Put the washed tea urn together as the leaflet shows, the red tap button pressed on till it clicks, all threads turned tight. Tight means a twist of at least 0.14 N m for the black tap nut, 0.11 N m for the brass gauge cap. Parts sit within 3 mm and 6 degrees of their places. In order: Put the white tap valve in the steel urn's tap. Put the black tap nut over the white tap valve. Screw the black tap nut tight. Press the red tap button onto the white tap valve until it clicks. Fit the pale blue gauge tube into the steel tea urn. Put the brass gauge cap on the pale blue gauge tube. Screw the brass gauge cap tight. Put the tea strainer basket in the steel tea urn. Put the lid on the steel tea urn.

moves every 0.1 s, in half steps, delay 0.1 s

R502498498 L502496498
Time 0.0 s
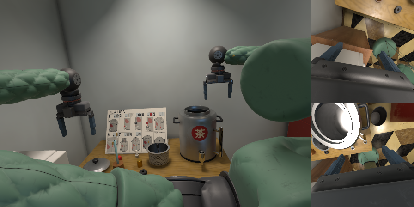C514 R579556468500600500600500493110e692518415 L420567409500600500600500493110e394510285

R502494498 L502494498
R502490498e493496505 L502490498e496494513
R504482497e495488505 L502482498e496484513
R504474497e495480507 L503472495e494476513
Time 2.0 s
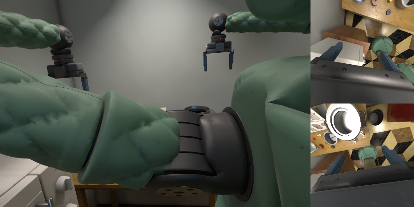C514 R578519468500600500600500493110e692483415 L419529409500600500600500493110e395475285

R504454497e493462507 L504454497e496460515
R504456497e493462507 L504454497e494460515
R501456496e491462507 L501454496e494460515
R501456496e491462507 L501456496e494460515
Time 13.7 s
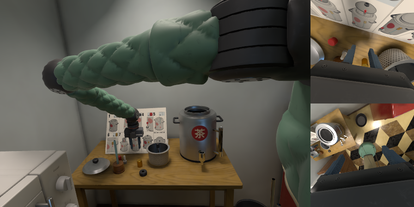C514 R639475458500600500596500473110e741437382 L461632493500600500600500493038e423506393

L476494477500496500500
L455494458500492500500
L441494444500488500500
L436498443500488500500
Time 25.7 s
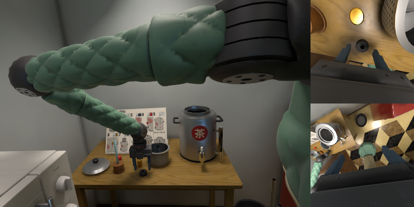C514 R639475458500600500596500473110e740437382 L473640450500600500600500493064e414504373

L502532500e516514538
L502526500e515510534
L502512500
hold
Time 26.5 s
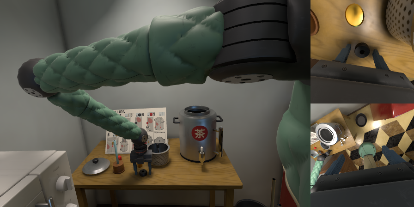C514 R639475458500600500596500473110e741437382 L473647450500600500600500493064e416505378

L502498500500500500460
L502496498500500500460
hold
hold
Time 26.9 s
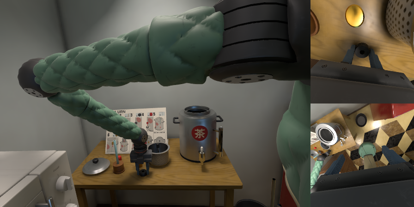C514 R639475458500600500596500473110e740437383 L473648451500600500600500493040e416505378

hold
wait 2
L502480498
L505460495
L520434487
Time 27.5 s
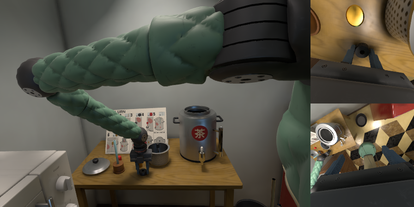C514 R639475458500600500596500473110e740437383 L473645451500600500600500493040e415505377

L539418476500498500500
L560414468
L573422464500496500500
L586432466500496500500
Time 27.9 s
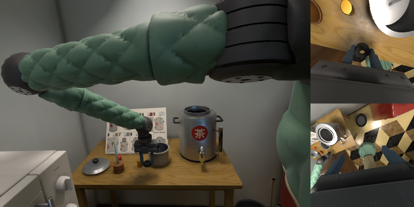C514 R639475458500600500596500473110e741437382 L483629446500600500600500495040e412501370

L594440467500496500500
L597448475
L600454478500496500500
L605458486e532512574
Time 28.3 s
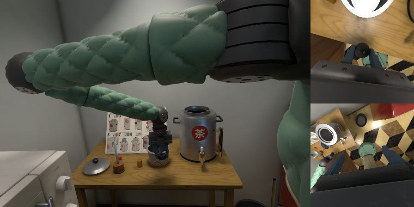C514 R639475458500600499596500473110e740437383 L503617440499600501600501497040e413501372

L608462493498496498500
L608464505500496498500
L609472511500496500500
L609478522
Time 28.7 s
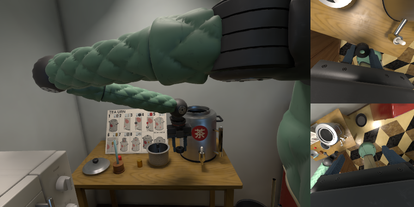C514 R639475458500600500596500473110e740437383 L526610440500600500600500500040e420504387

L606484530500498500500e571516606
L598492533500496498500e574512600
L580502532
L556512522
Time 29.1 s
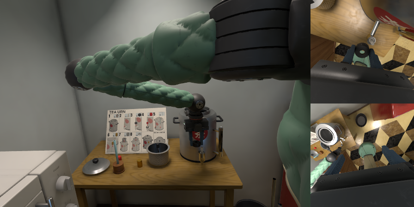C514 R639475458500600499596500473110e740436383 L547608447500600500600500503040e433507408

L528516510
L510510500502500500500
hold
hold
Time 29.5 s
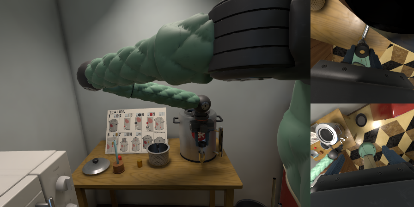C514 R639475458500600500596500473110e740436383 L552611450500600500600500503040e440509415

hold
hold
L502500500
L502504500
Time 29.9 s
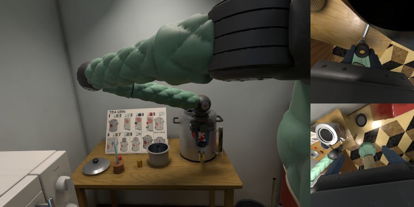C514 R639475458500600500596500473110e740436383 L553611450500600500600500503040e440509416

L500508498
L500508498
L500508498
L502508498
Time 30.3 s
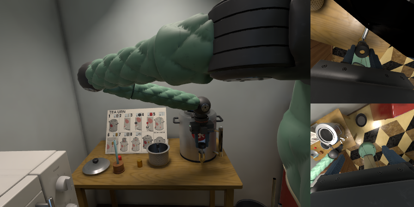C514 R639475458500600500596500473110e740436383 L552613450500600500600500503040e440510416

L502508498
L502508498
L502508498
L500508498
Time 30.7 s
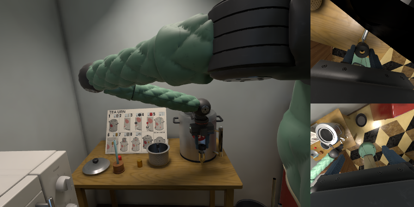C514 R639475458500600500596500473110e740436383 L553616450500600500600500503040e441511416

L500508498
L502508498
L502508498
L502508498
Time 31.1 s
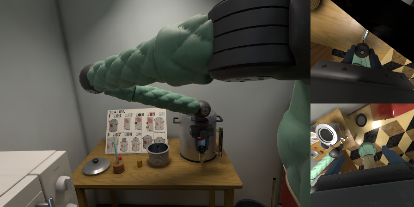C514 R639475458500600500596500473110e740436383 L552618450500600500600500503040e441512417

L502508498
L502508498
L502508498
L501508496
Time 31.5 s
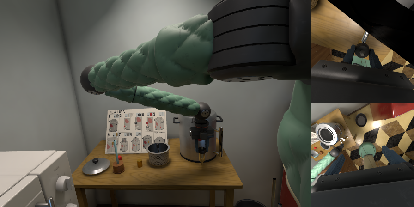C514 R639475458500600500596500473110e740436383 L552621450500600500600500503040e442513417

L501506496
L502508498
L502504498
hold
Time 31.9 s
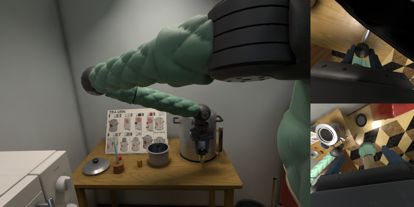C514 R639475458500600500596500473110e740436383 L552622450500600500600500503040e442514417

hold
L502500500500526500500e512494514
L502500500500556500500
L502500500500582500500
L502500500500598500500e512490514
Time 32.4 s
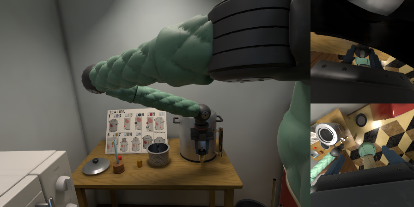C514 R639475458500600500596500473110e740437383 L552622450500600500597500477040e443513418

L500500500500606500500
L500500500500606500500e515488516
L500500500500606500500
L500500500500608500500e515482518
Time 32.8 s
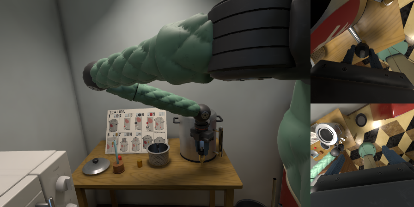C514 R639475458500600500596500473110e740436383 L552622450500600500554500416040e444510420

L500500500500608500500
L500500500500608500500
L500500500500608500500e517486518
L500500500500604502500
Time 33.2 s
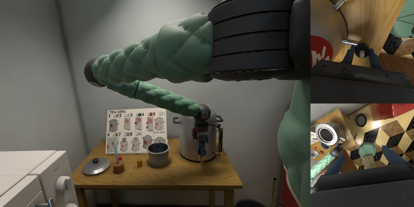C514 R639475458500600500596500473110e740436383 L552622450500600500479500402040e445507421

L500500500500584502500
L500500500500564500500
L500500500500536500500
hold
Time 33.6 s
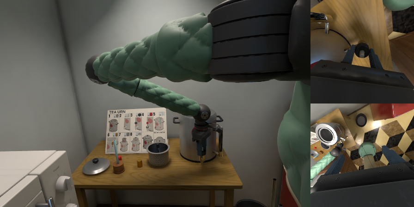C514 R639475458500600500596500473110e740436383 L552622450500600500431500428040e446504423

hold
L502496498
hold
hold
hold
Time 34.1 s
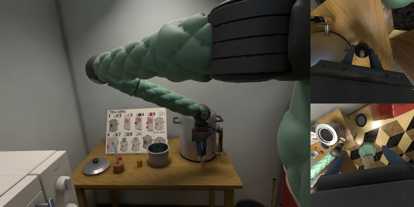C514 R639475458500600500596500473110e740436383 L552622450501600500429500429040e446504423

L502496498500500500500
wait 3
L502496498500500500511
L502498498500500502500
L502500500500494502500
